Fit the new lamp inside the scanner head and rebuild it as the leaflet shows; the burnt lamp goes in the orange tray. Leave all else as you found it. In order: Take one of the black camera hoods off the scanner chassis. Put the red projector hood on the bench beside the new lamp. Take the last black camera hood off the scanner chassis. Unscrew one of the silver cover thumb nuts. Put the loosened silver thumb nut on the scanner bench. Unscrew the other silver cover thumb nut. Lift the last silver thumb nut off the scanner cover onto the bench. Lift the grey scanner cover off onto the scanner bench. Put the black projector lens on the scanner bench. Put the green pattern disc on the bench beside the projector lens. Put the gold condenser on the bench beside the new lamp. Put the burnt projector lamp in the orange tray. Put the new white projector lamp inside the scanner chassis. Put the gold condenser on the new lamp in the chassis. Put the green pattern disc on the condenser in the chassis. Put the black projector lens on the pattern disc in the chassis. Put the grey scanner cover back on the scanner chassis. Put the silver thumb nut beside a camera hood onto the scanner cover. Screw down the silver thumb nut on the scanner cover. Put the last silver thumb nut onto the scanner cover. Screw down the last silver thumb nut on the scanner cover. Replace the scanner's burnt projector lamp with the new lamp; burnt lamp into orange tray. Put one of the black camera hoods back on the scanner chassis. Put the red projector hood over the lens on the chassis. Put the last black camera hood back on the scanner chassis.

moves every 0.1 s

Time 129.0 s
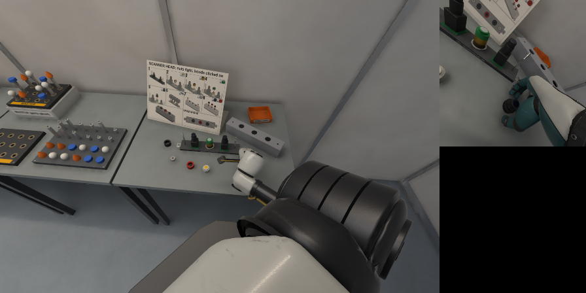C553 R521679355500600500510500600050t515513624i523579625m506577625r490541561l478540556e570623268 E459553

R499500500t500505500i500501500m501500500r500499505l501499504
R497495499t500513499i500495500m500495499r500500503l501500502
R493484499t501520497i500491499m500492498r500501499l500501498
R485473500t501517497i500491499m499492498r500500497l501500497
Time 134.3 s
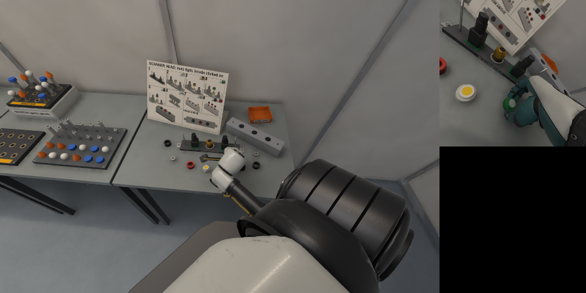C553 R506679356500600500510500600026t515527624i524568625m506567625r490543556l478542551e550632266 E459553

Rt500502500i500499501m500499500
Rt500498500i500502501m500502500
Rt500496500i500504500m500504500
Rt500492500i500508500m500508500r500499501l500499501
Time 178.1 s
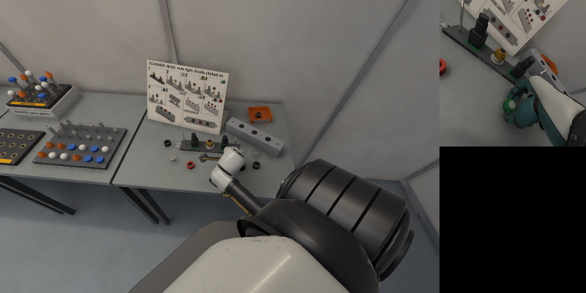C553 R505678357500600501509499600028t515523624i524565625m506566626r490540566l479539559e549633266 E459553

Rt501519496i499492498m500492497l500500497
Ri499492498r500500497
R498490500i498491498m500491497r500500497l501501497
R497473502
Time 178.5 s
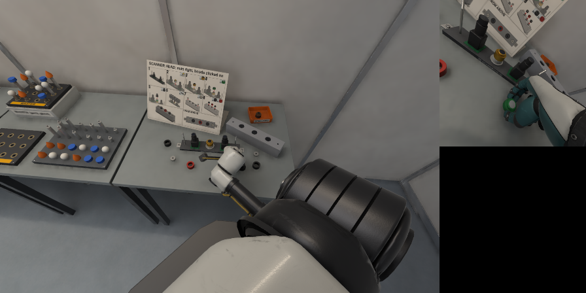C553 R505676357500600500509500600026t515525624i524565625m506566625r491540562l479540555e549633266 E459553

R493459507500500500500r500500497l501501498
R487453515t501517495l500500498
R478459525r499500497l500500498
R470471535
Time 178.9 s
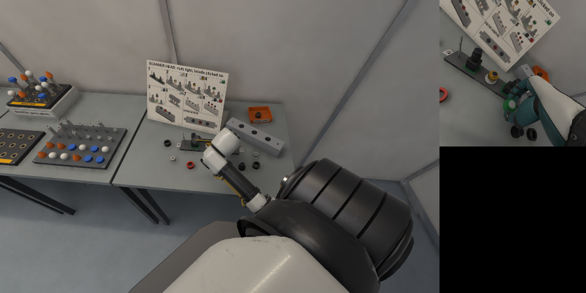C553 R499659365500600501509499600026t515525624i523565626m506565625r490540559l479540553e544633276 E459553

R465486541r500501498l500501498
R463499543
R469508536
R479513523r499501499l500501499
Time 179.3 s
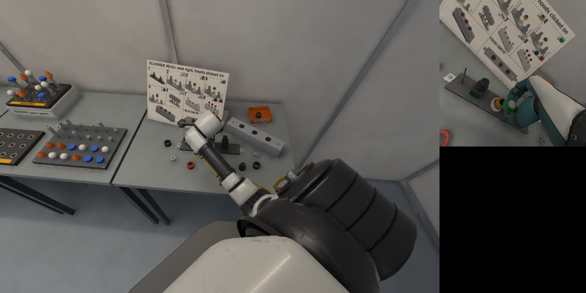C553 R486660381501600500509500600026t515525624i523565626m506565625r491541557l479541551e526631289 E459553

R490512511
R496507503
Rr500502499
R500499499
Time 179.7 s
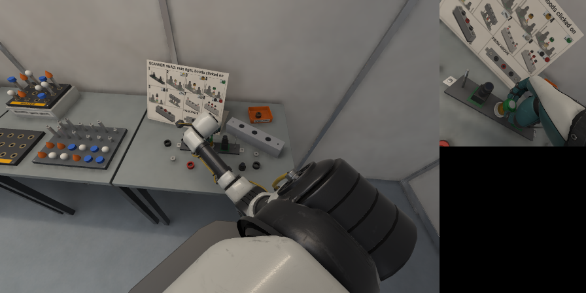C553 R483663383500600500509500600026t515525624i523565626m506565625r490543556l478542551e522631291 E459553

hold
hold
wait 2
R501498498
hold
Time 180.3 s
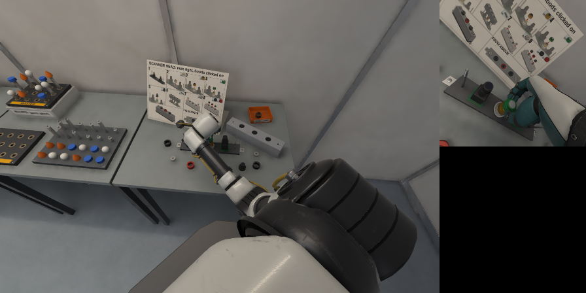C553 R484663383500600500509500600026t515525624i523565626m506565625r490543556l478542551e523631291 E459553

hold
hold
R499501499
R499504498
R499506498
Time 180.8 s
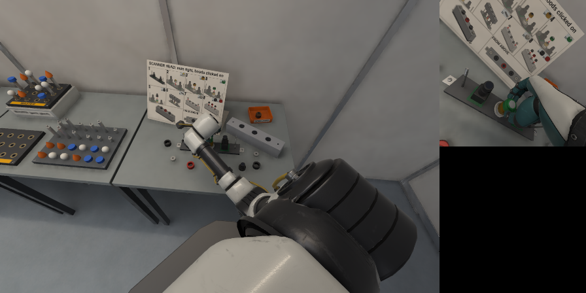C553 R484664383500600500509500600026t515525624i523565626m506565625r490543556l478542551e523631290 E459553

R500505498
R500505499
R500504499t500517496
R500502499
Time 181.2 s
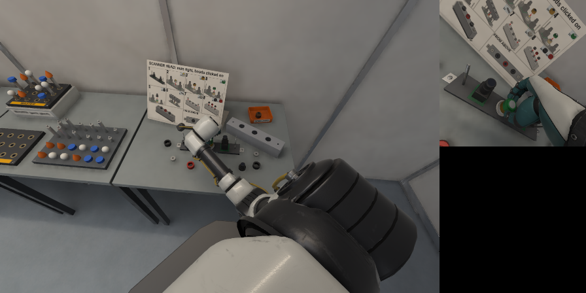C553 R484666383500600500509500600026t515525624i523565626m506565625r490543556l478542551e523631290 E459553

hold
hold
Rt500509498i500496499m500496499
Rt501500500i500500501m500499500
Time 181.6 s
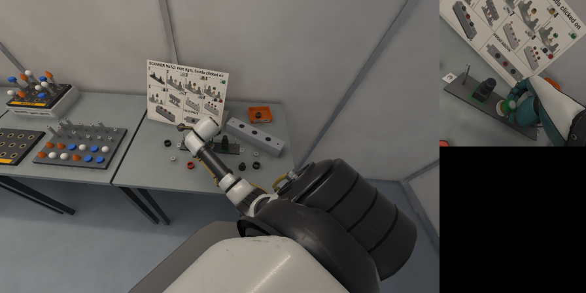C553 R484666383500600501509499600026t514524624i524565625m506566625r490543556l478542551e523631290 E459553

Rt500498500i500502500m500502500
Rt500496500i499504500m500504500
Rt500492500i500511499m500510500r500499502l500499501
Rr500497503l500498505
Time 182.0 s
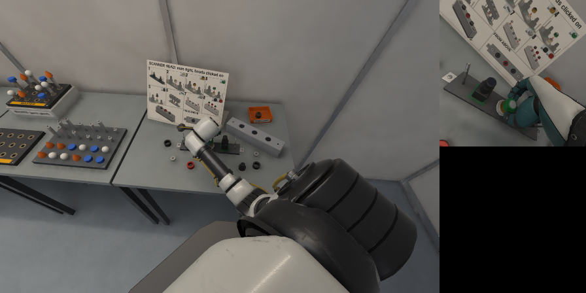C553 R484667382500600500509500600036t514519624i523571626m506571626r490543556l478542551e523631290 E459553

Rt500498500i500506500r500499505l500499504
Ri500501500r500499503l501498504
Rr500500502l501499504
R499497499r500500502l501499504
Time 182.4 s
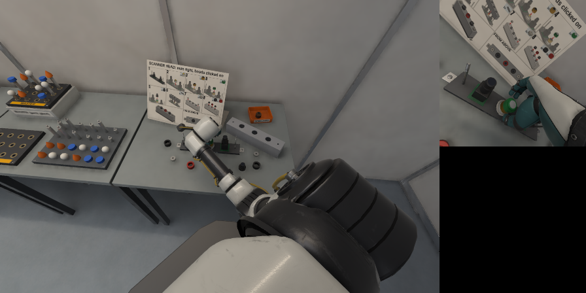C553 R484667382500600500509500600044t515517624i524576625m506576626r490541561l479539556e523631290 E459553

R500489498r500500502
R503475496r500500502
R510466491r500500502l500500501
R520467483r500500502
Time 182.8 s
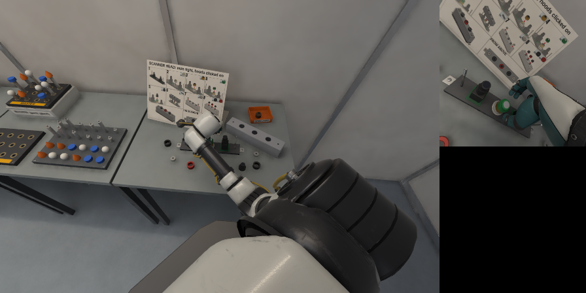C553 R486659381500600501509499600044t515517624i524576625m506576626r490541564l479539559e525631290 E459553

R530475475r500500502
R539486469
R543497467r500499501
R544505466
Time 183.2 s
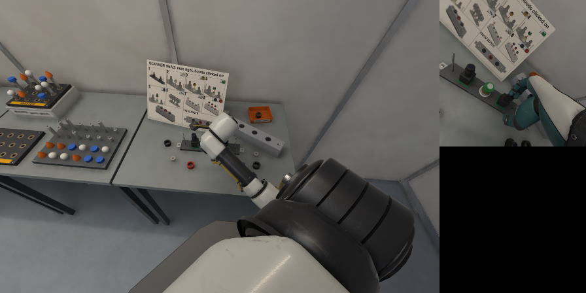C553 R501653369500600501509499600044t515517624i524576625m506576626r490541566l479539560e546631285 E459553

R542512466
R540518467
R533522473
R522524481
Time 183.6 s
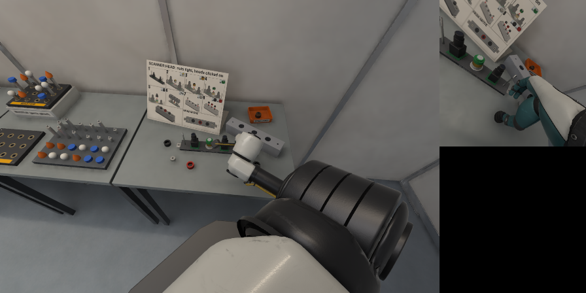C553 R518660356500600501509499600044t515517624i524576625m506576626r490540566l479539560e574619276 E459553

R511519490
R504510496
hold
R499500500
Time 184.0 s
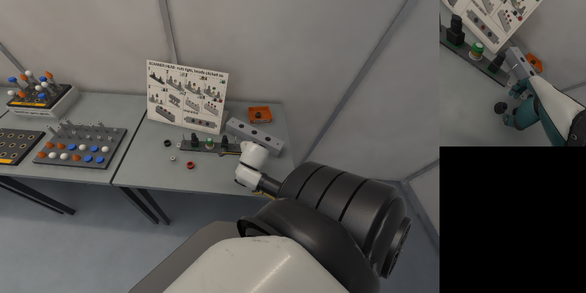C553 R521665354500600500509500600044t515517624i524576625m506576626r490540566l479539560e577617273 E459553

R499500500
hold
hold
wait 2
R497499501
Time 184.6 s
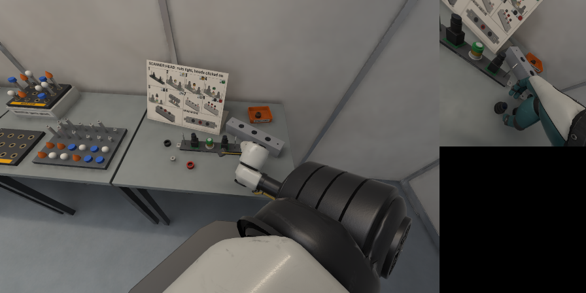C553 R521665354500600500509500600044t515517624i524576625m506576626r490540566l479539560e577617273 E459553

hold
hold
hold
R498512500
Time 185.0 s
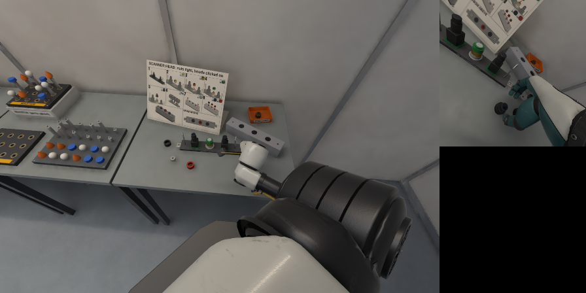C553 R521666354500600500509500600044t515517624i524576625m506576626r490540566l479539560e577618273 E459553

R497524501
R497529500
R498525500
R499516500
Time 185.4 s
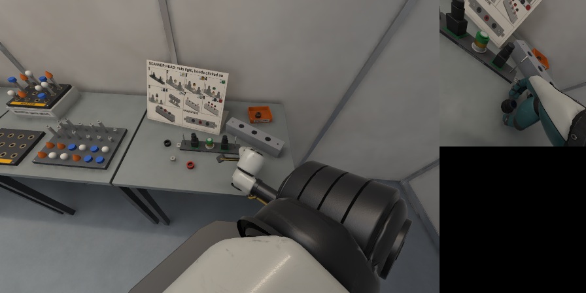C553 R521677354500600500509500600044t515517624i524576625m506576626r490540566l479539560e570623268 E459553

R499506500
R499501500
hold
Rt501501500m500499500
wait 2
Rt500505500i500495500m500494500
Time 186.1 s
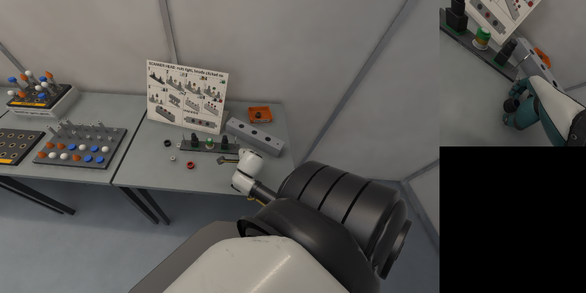C553 R521678354500600500509500600043t515518624i524576625m506576626r490540566l479539560e569624267 E459553

hold
Rt500505500i500495500m500494500
Rt500505500i500495500m500494500
Ri500495500m500494500
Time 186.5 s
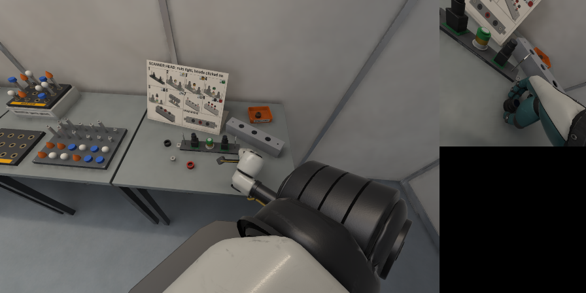C553 R521678354500600500509500600032t515522625i524570625m506568626r490540566l479539560e569624267 E459553

Rt500505500i500495500m500494500
Rt500500499i500495500m500500499
Ri500495500
Rt500504499i500499500m500497499
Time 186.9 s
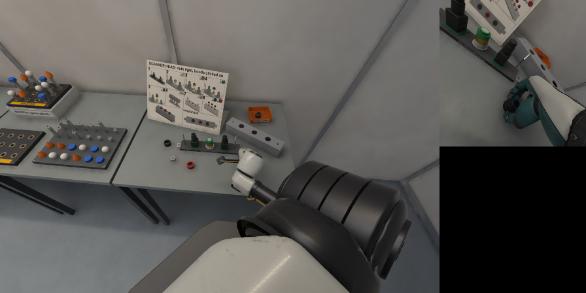C553 R521678354500600500509500600029t515522624i524564626m506567625r490540566l479539560e569624267 E459553

Rt501511499i499498499m500493499r500500499l500500499
Rt501517497i499495498m500491498r500500497l501500497
Rt501518496i499493498m500491497
R498492501t501518496r500500497l501501497
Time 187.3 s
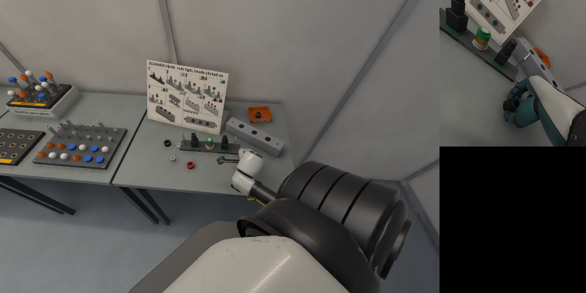C553 R521678354500600500509500600026t515524624i524564625m507565626r490540563l479539557e569624267 E459553

R497478502i499493498m499490496r500500497l501501497
R491465506r500500497
R482459512t501518495i499492498r500500497l500500498
R473460518r500501497l500500498
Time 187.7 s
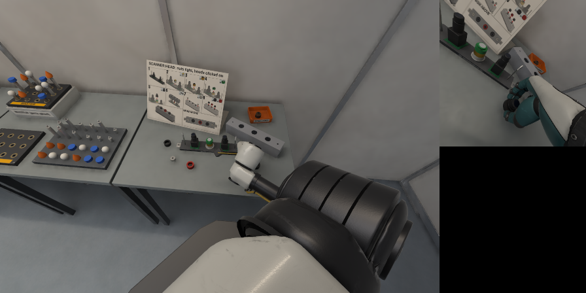C553 R517666357500600501509499600025t515524625i524564625m506565626r490540560l479540554e569623273 E459553

R468466523
R464472527r500501498l500501498
R461478528
R460484529
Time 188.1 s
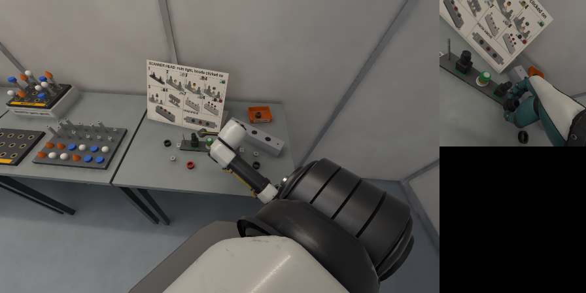C553 R503655367500600500509500600025t515525624i524564626m506565626r491541557l479541552e549630283 E459553

R459490530r499501499l500501499
R461497529
R464504526
R473511519r500502499
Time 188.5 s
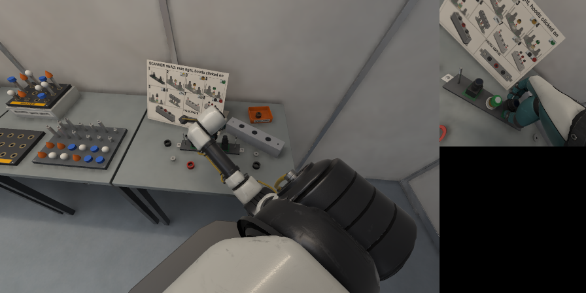C553 R487653380500600500509500600025t515525624i524564626m506565626r490542556l478541551e526631291 E459553

R485517510
R495515503
R499508500
R500502499
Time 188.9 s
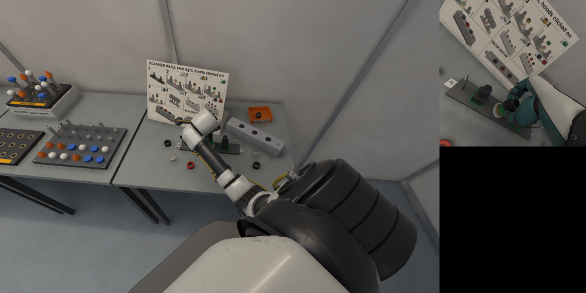C553 R483659383500600500509500600025t515525624i524564626m506565626r490543556l478542551e522631292 E459553

hold
hold
hold
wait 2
R501498498
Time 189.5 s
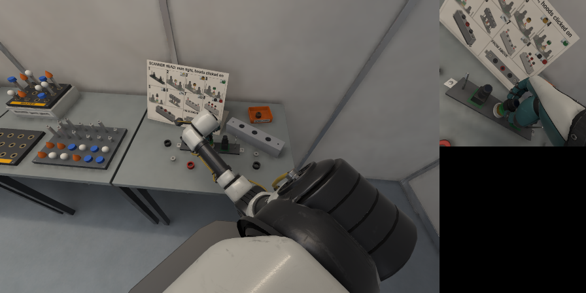C553 R483660383500600500509500600025t515525624i524564626m506565626r490543556l478542551e522631291 E459553

hold
hold
hold
R500500499t500518495i498492497m500489495
R500503499
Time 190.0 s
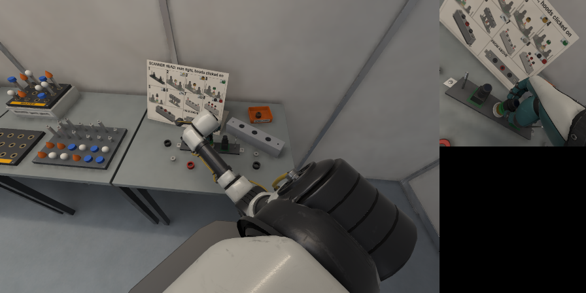C553 R484660383500600500509500600025t515525624i524564625m506565626r490543556l478542551e522631291 E459553

R501505499
R500504499
R500504499
R499504499
